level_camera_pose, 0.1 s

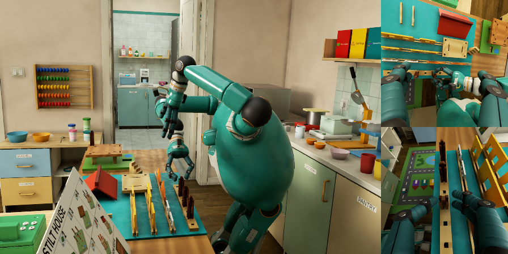R -24 478 1281, 14 71 -69, -98 1 -20, 27, tips 0 -22 145, 12 22 146, -12 22 146. L -89 262 1239, -32 92 22, -21 -29 93, 126, tips 0 75 145, 12 -73 147, -12 -73 147. Base. Camera 578, 1 21 98, 100 -3 0
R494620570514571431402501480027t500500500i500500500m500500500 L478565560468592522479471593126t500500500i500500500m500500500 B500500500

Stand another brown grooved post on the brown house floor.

R494623570514571431402501481012t500507500i500493500m500493500 Li500499500m500499500
